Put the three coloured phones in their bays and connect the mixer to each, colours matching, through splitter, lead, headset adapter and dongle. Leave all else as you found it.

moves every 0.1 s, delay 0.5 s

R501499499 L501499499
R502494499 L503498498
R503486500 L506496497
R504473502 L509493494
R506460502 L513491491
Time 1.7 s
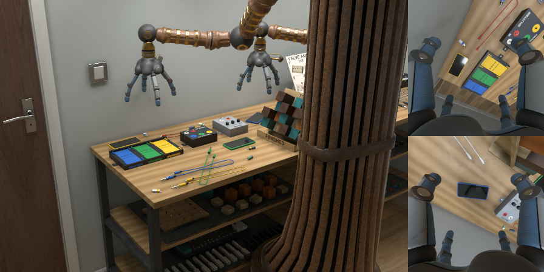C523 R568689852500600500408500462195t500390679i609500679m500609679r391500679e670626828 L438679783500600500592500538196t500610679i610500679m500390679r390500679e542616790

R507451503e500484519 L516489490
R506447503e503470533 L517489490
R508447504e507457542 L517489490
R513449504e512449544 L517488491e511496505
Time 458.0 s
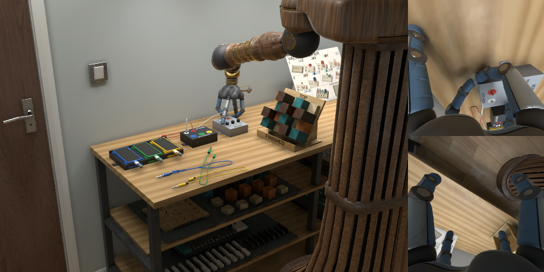C523 R721666811500600500407500462195t500390679i609500679m500609679r391500679e800605742 L532731840495599485595500469006t500511662i636500665m502486663r363500665e521628752

L500496499t500486488i492500505r508500505
L500495500i492500505m496521483r508500505
L501493501t500487489i492500505m496519485r508500505
L501490503t500490491i491500505m496515489r508500505
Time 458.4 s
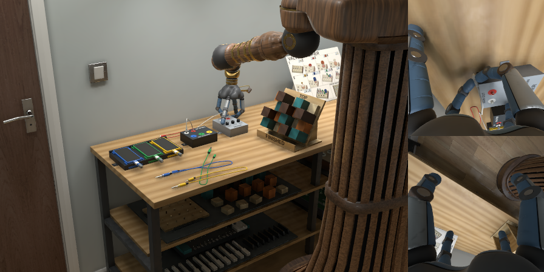C523 R721666811500600500407500462195t500390679i609500679m500609679r391500679e800605742 L532731840495599485595500469005t500511662i636500666m502487663r363500665e521628752

L501487503m497515489r509500505
L500486501t500491493m497513491r509500504e501491503
L500490500t500494495i497500501m498509494r508500504
L499495499
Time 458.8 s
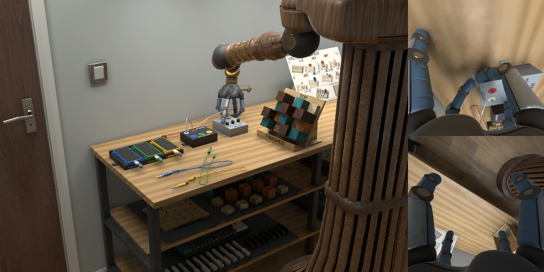C523 R721666810500600500407500462195t500390679i609500679m500609679r391500679e800605742 L532730841495599485595500470003t500511663i627500671m503488662r370500669e521627752

Li498500501
Li498500501m499509493
hold
L500500498t500494496m499508495
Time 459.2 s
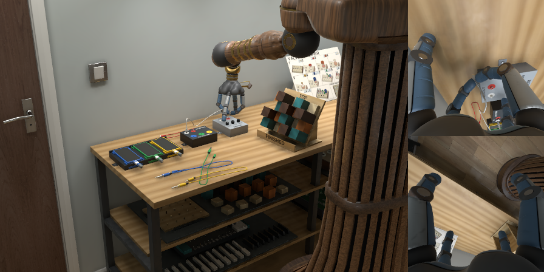C523 R721666811500600500407500462195t500390679i609500679m500609679r391500679e800605742 L532725842495599486595500469004t500511662i619500676m501488662r380500675e521625753

L500503498500502500500t500496497m499506497
L501506497500503500500t500497498m499504498
L501508496500503500500i503500498m499503498r497500498
L500507497500503500500t500498498i507500497r493500497
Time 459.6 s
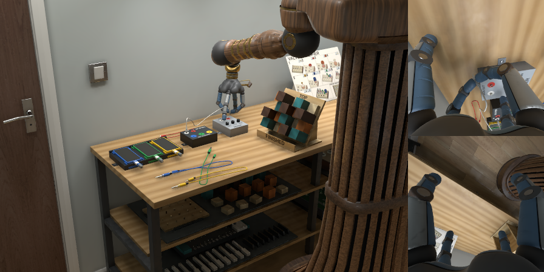C523 R721666810500600500407500462195t500390679i609500679m500609679r391500679e800605742 L532724842495599486595500469004t500511662i616500677m501488662r385500677e521624753

L500506497i510500495m500502498r490500495
L500505497i510500495r490500495
L499504497501500500500i508500495r492500496
L499503497i506500496r495500497
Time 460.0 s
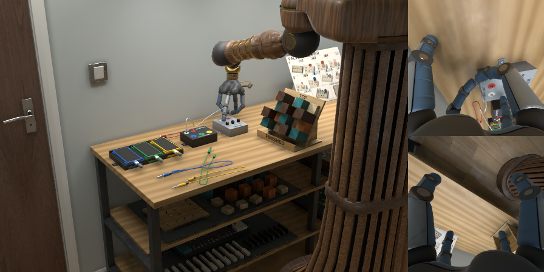C523 R721666810500600500407500462195t500390679i609500679m500609679r391500679e800605742 L533726842495599486594500467004t500511663i615500677m501487663r385500677e521625753

L499502497
L499502497
L499502496i502500499r499500499
L499502496
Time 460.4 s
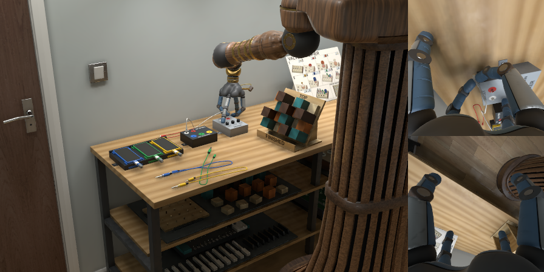C523 R721666810500600500407500462195t500390679i609500679m500609679r391500679e800605742 L533729841494599485594500465005t500511662i624500673m501486663r375500673e522626753

hold
hold
hold
Lt500495497m498509494
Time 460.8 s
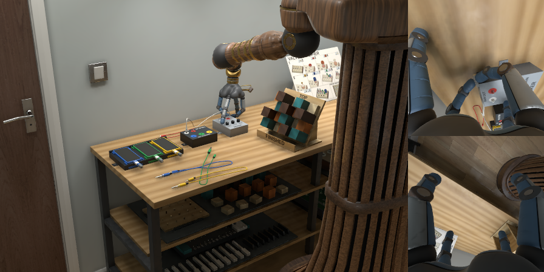C523 R721666810500600500407500462195t500390679i609500679m500609679r391500679e800605742 L532730841494599486593500465005t500511662i630500669m502486663r369500669e522627752

Lt500491493i498500501m498516488r502500502
Lt500486489i494500503m498523481r507500504
Li492500505m498522482r508500505
Li492500505r508500505
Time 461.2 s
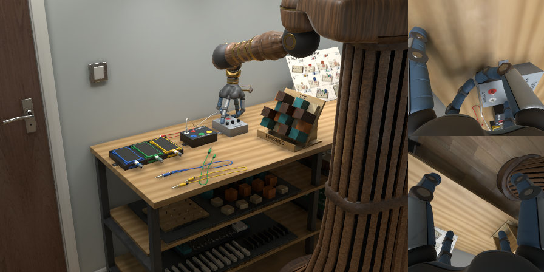C523 R721666811500600500407500462195t500390679i609500679m500609679r391500679e800605742 L532730841494599485593500464005t500511662i632500669m502486663r368500668e521627752

Li491500505m497522482r508500505
Lm496522482
Lr508500505
Li493500503
